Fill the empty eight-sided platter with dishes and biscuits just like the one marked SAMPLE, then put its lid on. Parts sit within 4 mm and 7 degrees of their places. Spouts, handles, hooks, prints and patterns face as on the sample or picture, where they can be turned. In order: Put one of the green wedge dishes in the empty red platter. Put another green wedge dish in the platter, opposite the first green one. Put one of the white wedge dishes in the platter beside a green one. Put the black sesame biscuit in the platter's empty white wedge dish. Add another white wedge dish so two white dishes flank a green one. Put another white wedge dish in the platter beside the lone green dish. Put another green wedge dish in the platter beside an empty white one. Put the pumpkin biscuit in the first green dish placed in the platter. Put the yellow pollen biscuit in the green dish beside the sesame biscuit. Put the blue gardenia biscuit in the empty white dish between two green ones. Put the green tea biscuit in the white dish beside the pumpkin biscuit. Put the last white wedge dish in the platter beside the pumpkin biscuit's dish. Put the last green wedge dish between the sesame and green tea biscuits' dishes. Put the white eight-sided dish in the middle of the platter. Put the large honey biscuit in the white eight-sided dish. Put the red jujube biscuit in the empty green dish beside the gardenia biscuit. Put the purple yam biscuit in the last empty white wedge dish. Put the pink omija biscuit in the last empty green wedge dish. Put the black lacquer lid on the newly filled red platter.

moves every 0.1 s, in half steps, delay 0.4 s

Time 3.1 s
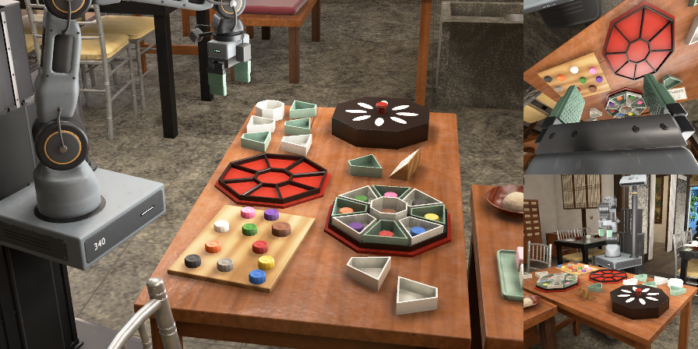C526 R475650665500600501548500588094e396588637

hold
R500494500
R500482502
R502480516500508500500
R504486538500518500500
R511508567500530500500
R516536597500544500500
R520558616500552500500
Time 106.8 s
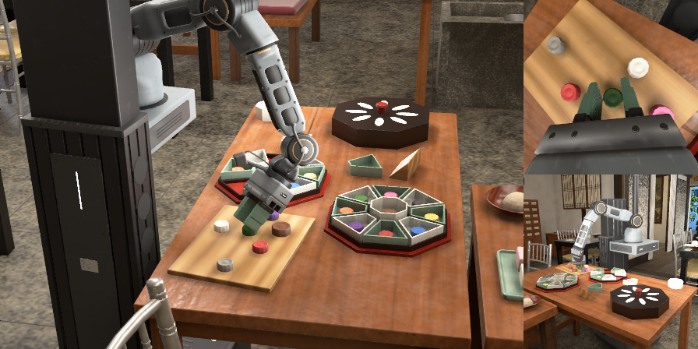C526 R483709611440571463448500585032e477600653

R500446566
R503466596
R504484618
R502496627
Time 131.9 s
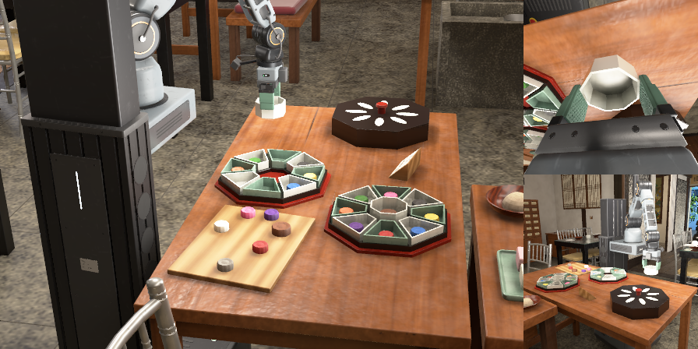C526 R497694753500600501520499598080e462571727

R502500372
R502500370498502500500
R502502372500504498500
R502506381
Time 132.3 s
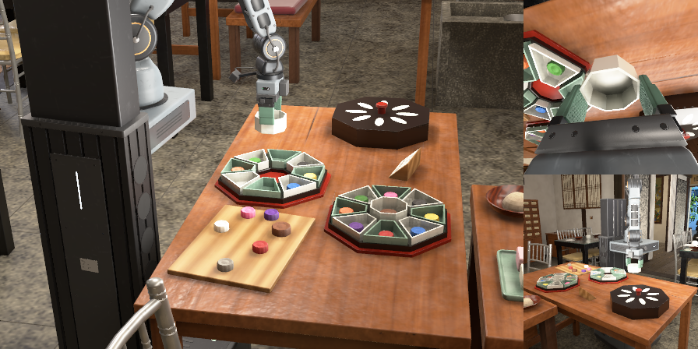C526 R497693725500600500522500598080e464566712

R501512397498502500500
R503520430
R501526459
R500520484
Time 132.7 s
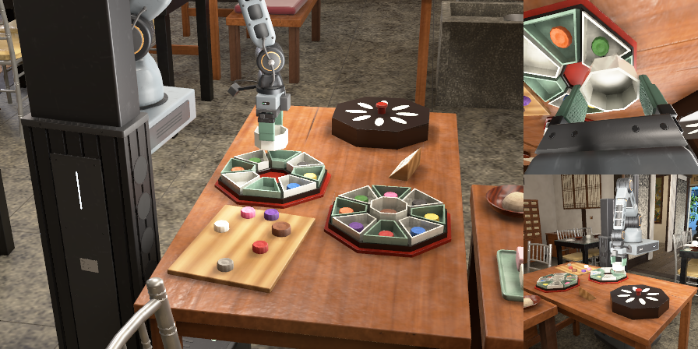C526 R498694698500600500524500597080e466565696

hold
R502500500
hold
hold
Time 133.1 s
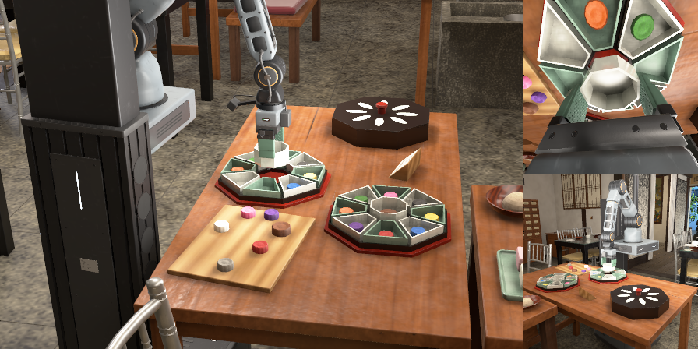C526 R498697682500600500525500597080e469568686

hold
hold
R502502500
R504508499
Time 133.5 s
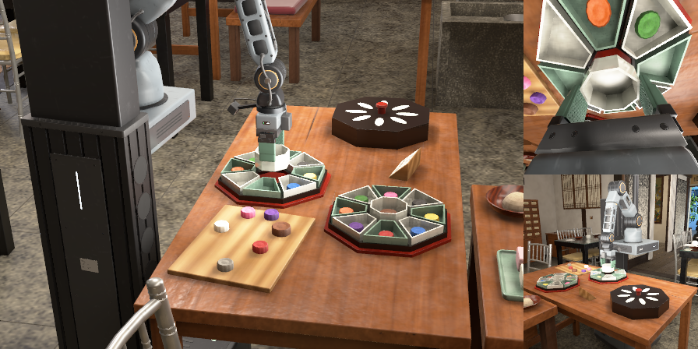C526 R498698681500600500524500597080e470569685

R504520499
R502530502
R502536502
R500534500502500500510
R500524500502500500509
R500512500
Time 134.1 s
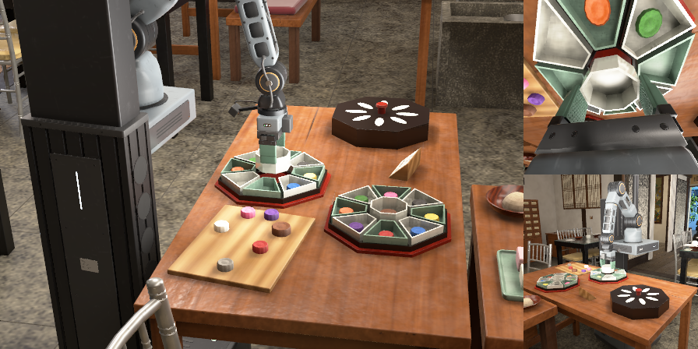C526 R499701681500600500524500597080e471571685

hold
hold
hold
hold
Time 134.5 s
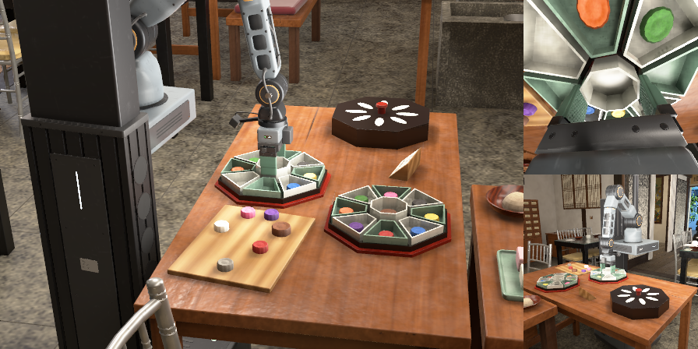C526 R499708681500600501524499597081e476576684

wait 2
R500490500
R500476498
R500460492
R500450480
R501462451
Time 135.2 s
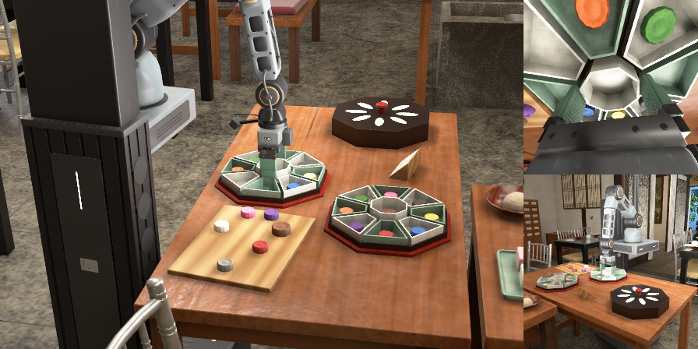C526 R499708681500600500524500597089e476576684

R504482419498498500465
R506494390
R505500376
R504500370
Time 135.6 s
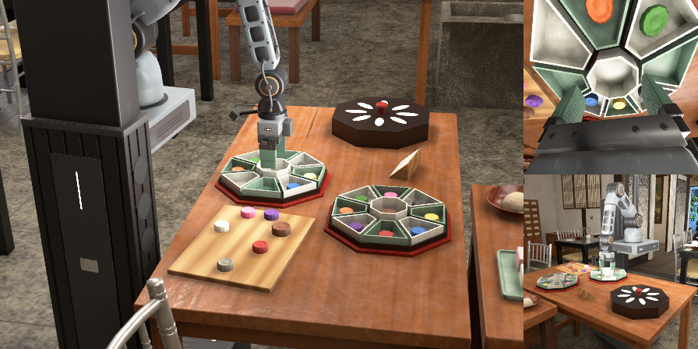C526 R499700679500600500524500597089e471570684

R506500370
R504500372
R506500372
R505502378
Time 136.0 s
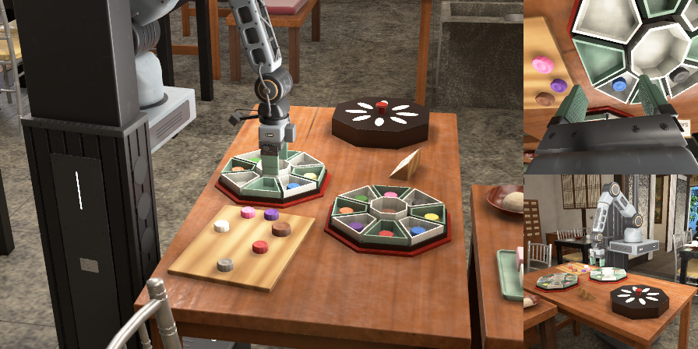C526 R500698658500600500523500597077e467571671

R505506394498498500500
R503516423
R502524456
R502520483
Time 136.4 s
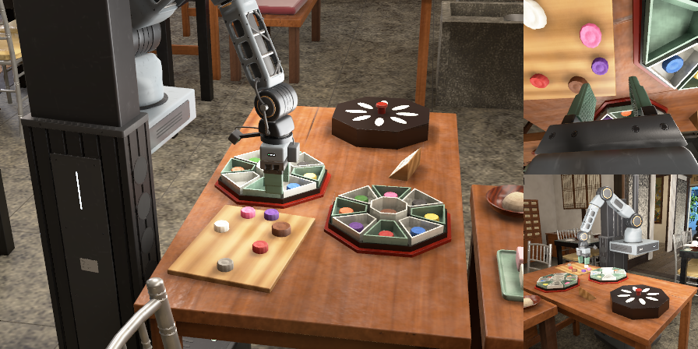C526 R502698630500600500523500597054e465576657

R501508496
hold
hold
hold
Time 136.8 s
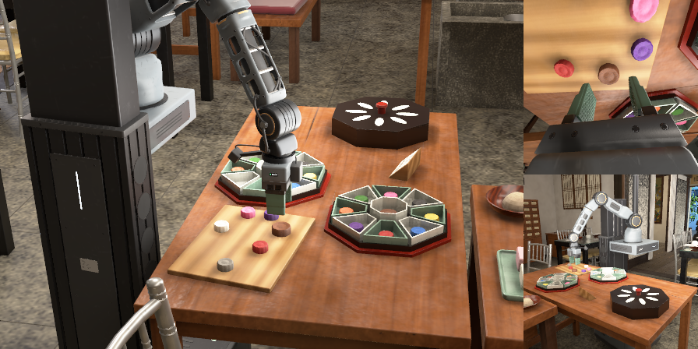C526 R502701613500600500523500597054e464584648

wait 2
R502504500
R502510500500502500500
R502520500
R502530500500500500497
R500536500
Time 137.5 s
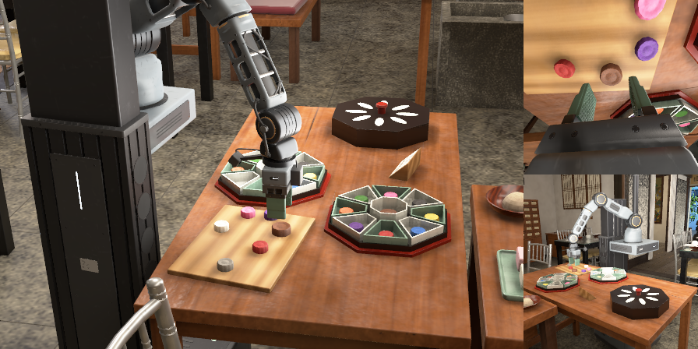C526 R503702612500600500523500597054e464585648

R500534502
R500522500
R500512500500500500497
hold
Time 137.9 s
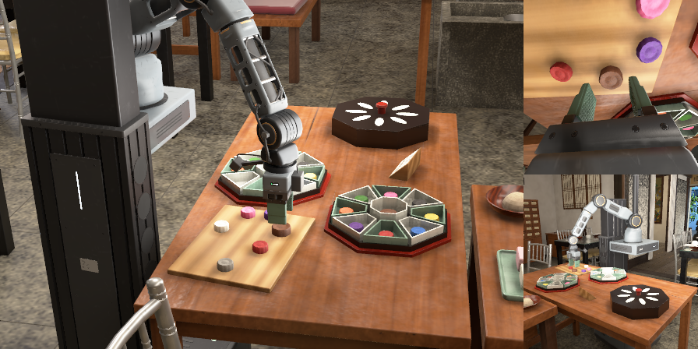C526 R503706612500600500523500597054e466588647

R500502500500500500497
hold
R500500500500500500497
hold
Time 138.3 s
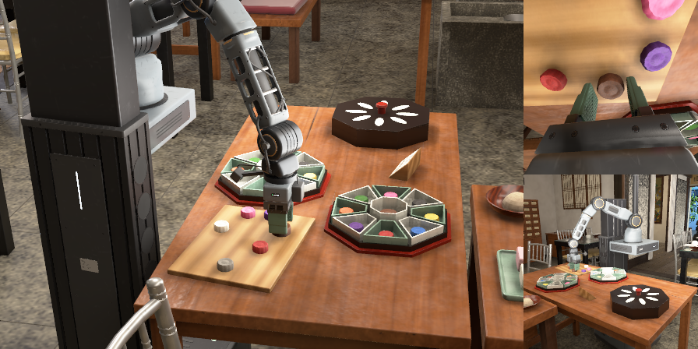C526 R503711612500600500523500597048e467592645

R500500500500500500497
R500498500
R500490500
R499478504
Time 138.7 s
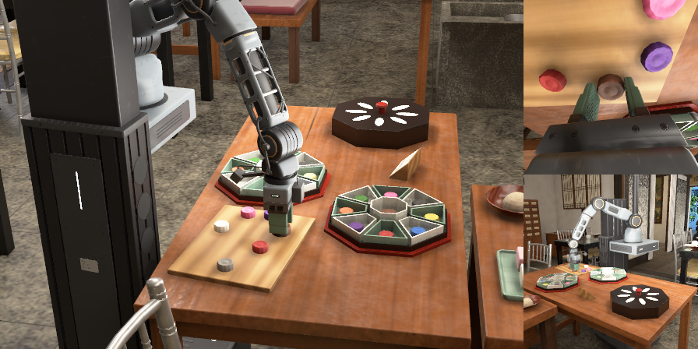C526 R503712612500600500523500597042e467592645

R500454516
R499434533
R496436566
R495454595
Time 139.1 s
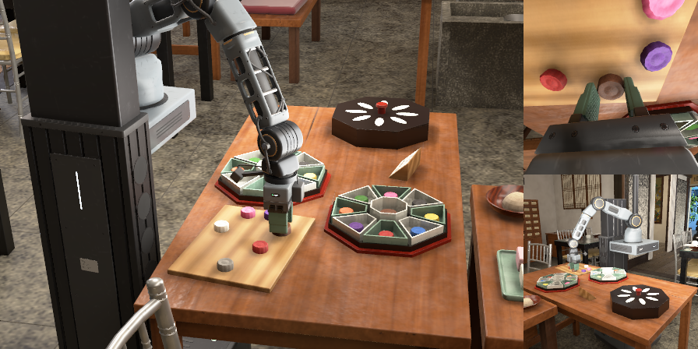C526 R503711612500600500523500597041e467592645

R495476616
R496492626502500500500
R494498628
R494500630
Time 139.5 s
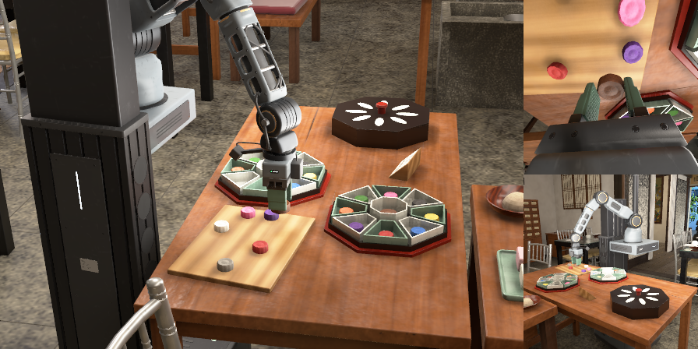C526 R503699620500600500523500597041e464580652

R494500628
R494502626
R494506612
R496512593
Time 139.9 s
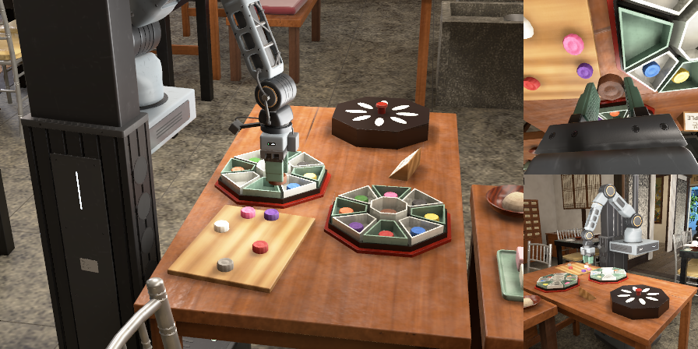C526 R501696646500600500523500597041e465571666

R499518560
R499522531
R500516510
hold
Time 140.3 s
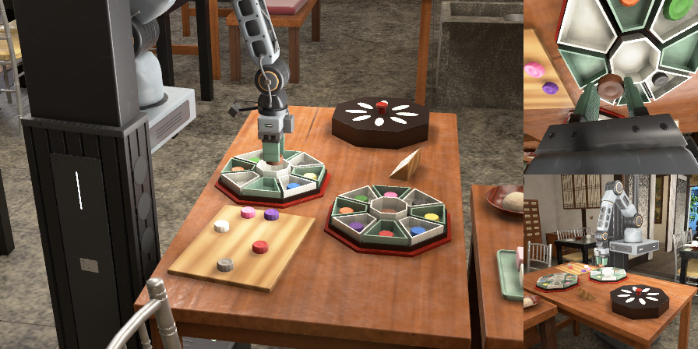C526 R499696673500600499523501597041e467568681

R500500502502500500500
hold
hold
hold
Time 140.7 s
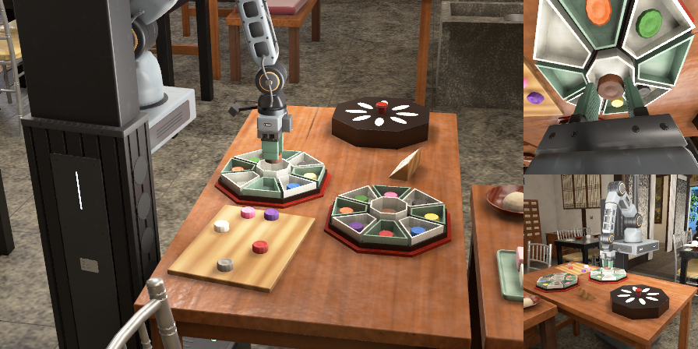C526 R499700681500600500523500597041e471570685

R500502500498502500500
R500506500
R500514500
R500522500
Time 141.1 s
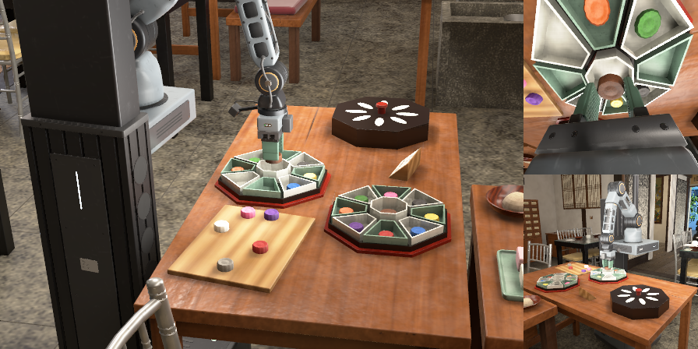C526 R499700681500600501523499597041e471570685

R500530500
R498534500
R500532500
R500526500500500500503
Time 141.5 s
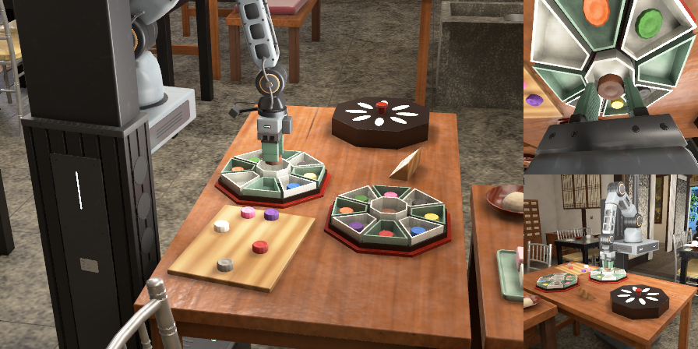C526 R499701681500600500524500597041e472571685

R502516500
R500508500
hold
hold
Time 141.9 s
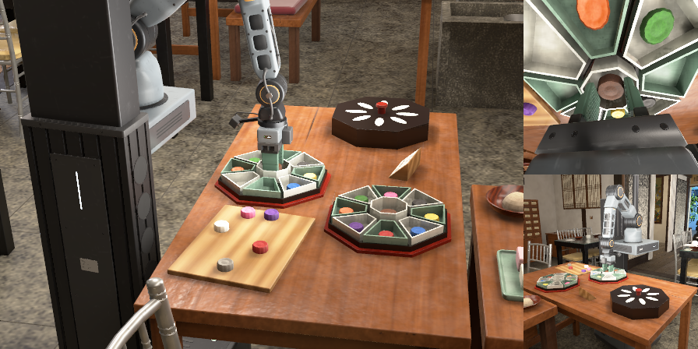C526 R499708681500600500524500597041e476576684

hold
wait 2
R500492500
R500478500
R500456500
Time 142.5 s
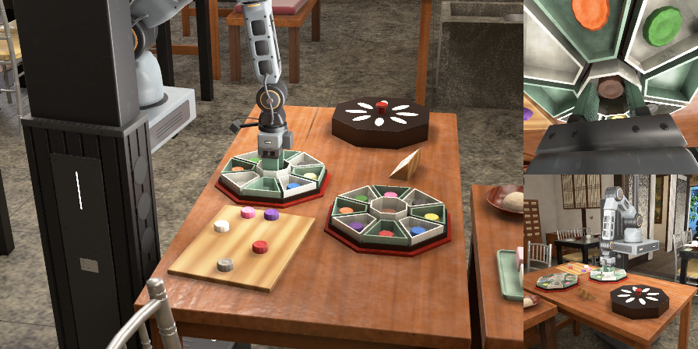C526 R499711681500600500524500597044e478578684

R500440498
R497448486501498504500
R494466466502496510500
R491484434504494518500
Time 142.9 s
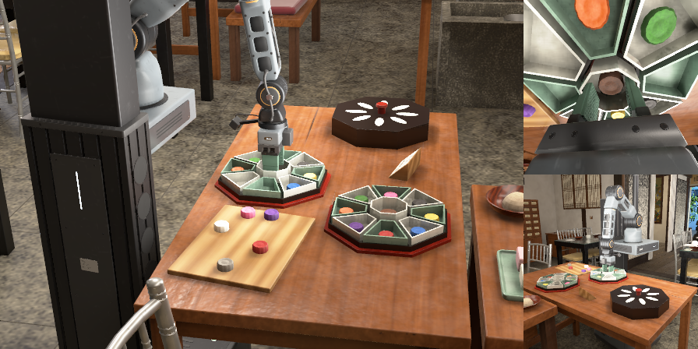C526 R499707681500600500524500597044e477577684

R487496405505490523500
R484500383505486530500
R482500373504484534500
R481498371504484534500
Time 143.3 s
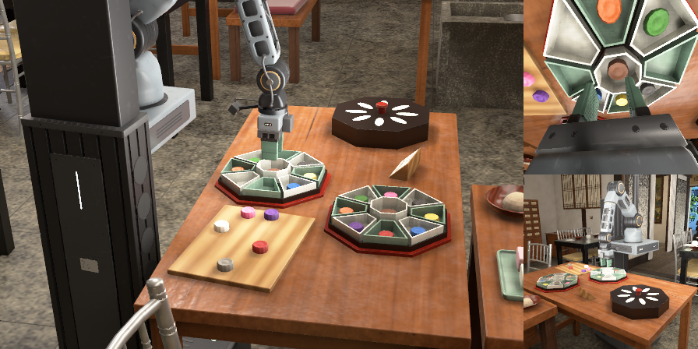C526 R498697676495600501522500598044e469569683

R481498371503486532500
R481498369501486533500
R481498369500484535500
R483498371498484535500
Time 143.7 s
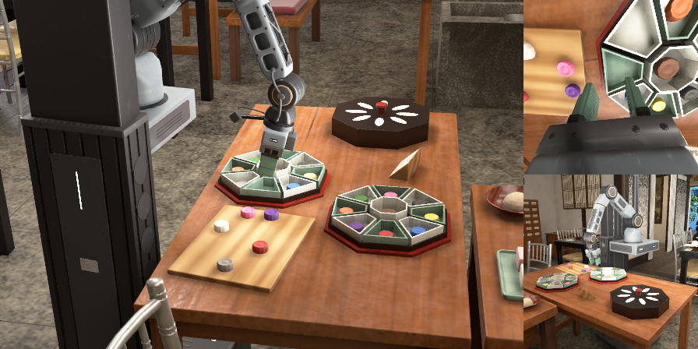C526 R495697651473596504512500599044e470574669

R483498371497484533500
R484502376497486531500
R486508390496486530500
R490518418497490521500
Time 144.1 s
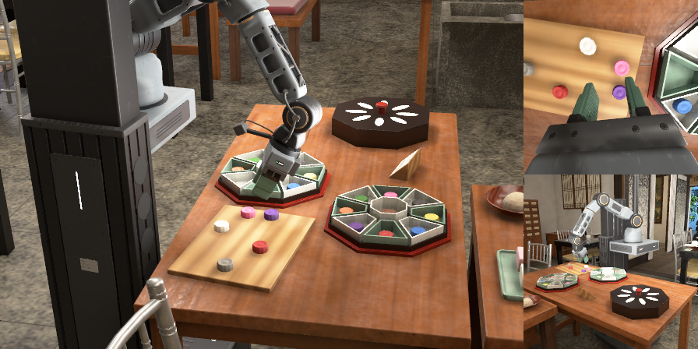C526 R491696623450587501501499600044e471586655

R493526450497494513500
R497522478497496507500
hold
hold
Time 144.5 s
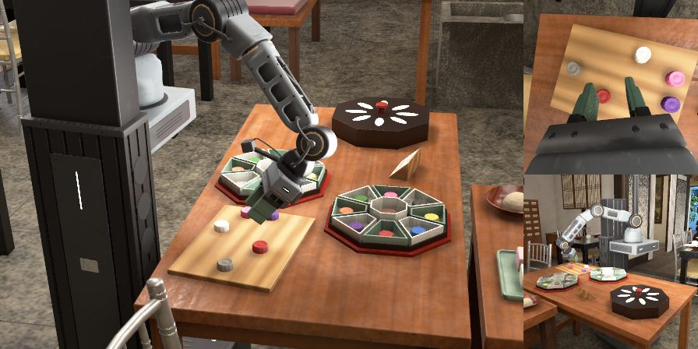C526 R488697598433574495491499600044e472604645

hold
hold
hold
hold
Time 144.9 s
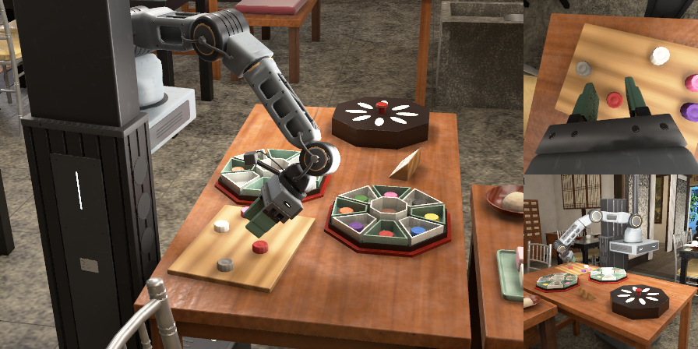C526 R487701593430571493489500599044e473613642

R506504499
R510508498500498500500
R508518498
R504524499500500500497
R500530500
R500528500
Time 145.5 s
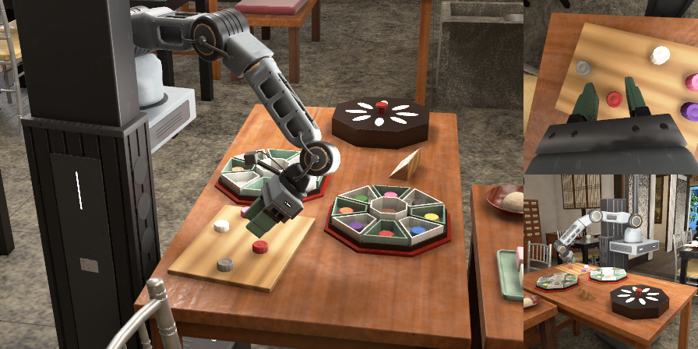C526 R488701593430571492489500599044e473614642

R500520500
R500510500500500500497
hold
R500500500500500498497
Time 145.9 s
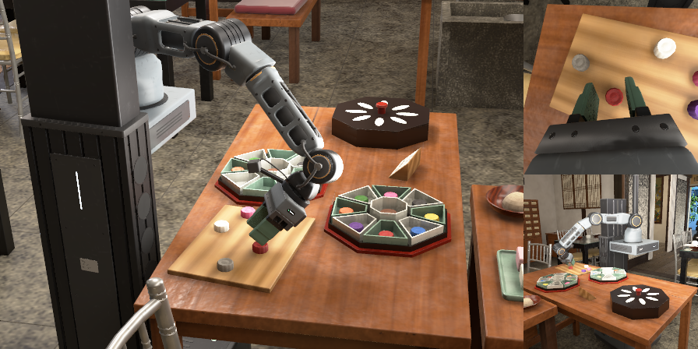C526 R489706593430571492488500599044e474619642

R500500500
R500500500500500500497
hold
R500500500500500500497
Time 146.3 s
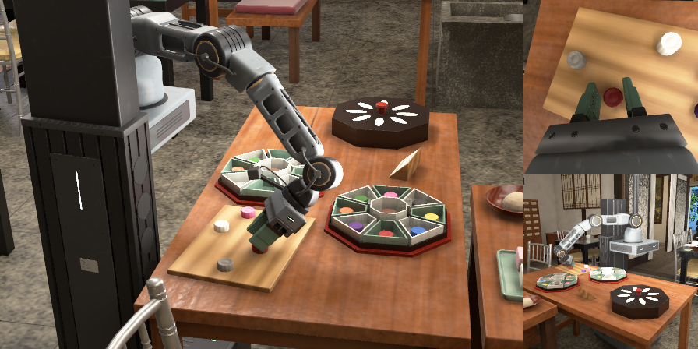C526 R489709593430571492489500599038e474622642

R500498500
R500490502
R499478504
R500458516
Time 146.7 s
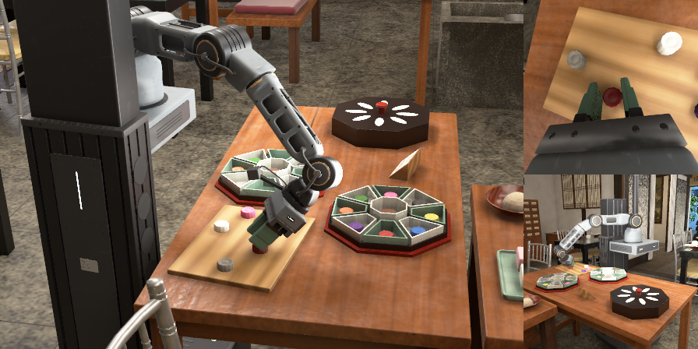C526 R489709593430571492488500599032e474622642

R502442534500504500500
R503452567500510500500
R502474598500516500500
R502490620500520500500
